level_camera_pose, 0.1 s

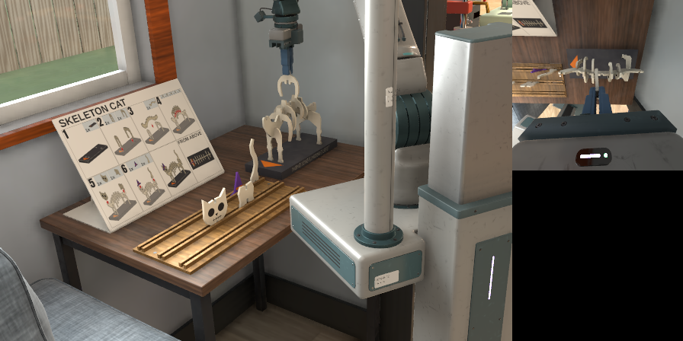R 62 395 1646, -1 100 0, 53 1 85, 5. Base. Camera 1430, -3 39 92, 100 7 0
R515599661499600500553501585005 B500500500

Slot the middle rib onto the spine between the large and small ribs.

R516605664499600501560500580000
